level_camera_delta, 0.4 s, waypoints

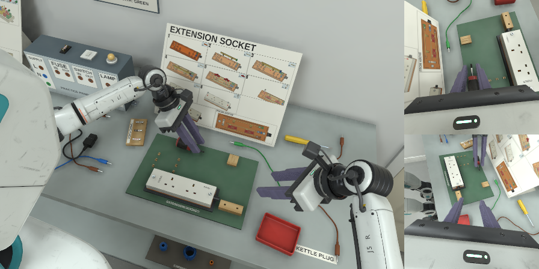R 186 676 393, -45 79 42, 68 0 73, 50. L 9 780 587, 48 86 -19, -37 0 -93, 27. Camera 821, 2 78 63, 100 -3 0

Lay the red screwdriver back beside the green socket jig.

R500500500 L473419511500500500524
